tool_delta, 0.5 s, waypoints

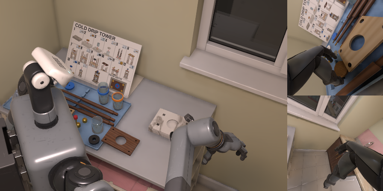R 285 1036 733, 0 100 0, 92 0 40, 96, tips 17 -13 122, 29 106 123, 6 107 125, -18 107 121. L -495 1478 1350, -36 92 19, -46 1 -89, 68, tips 17 -4 124, 27 -88 125, 6 -89 125, -13 -40 67. Base. Camera 2315, 2 72 69, 100 -3 0

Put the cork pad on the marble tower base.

R500500500 L504500511500500501501t500500500i500500500m500500500r500500500 B500500500
